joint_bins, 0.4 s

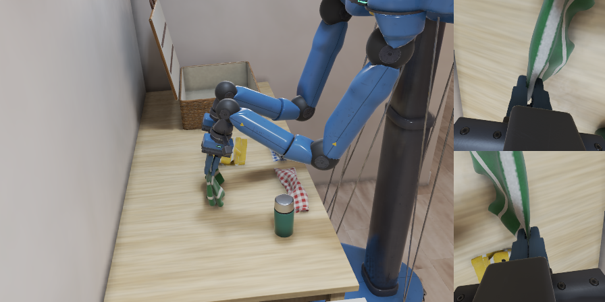R joints -16 14 106 -5 -101 -74, 554 -103 151, 33 0 -94, 94 -3 33, 6. L joints -23 17 101 -8 -101 -69, 559 46 152, 33 1 -94, -94 -1 -33, 11. Torso joints 716. Base. Camera 555 1217 926, -4 -86 -52, -99 8 -6

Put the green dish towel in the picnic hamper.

140 124 172 127 112 113 14 109 134 156 113 114 137 17 128 128 128 128
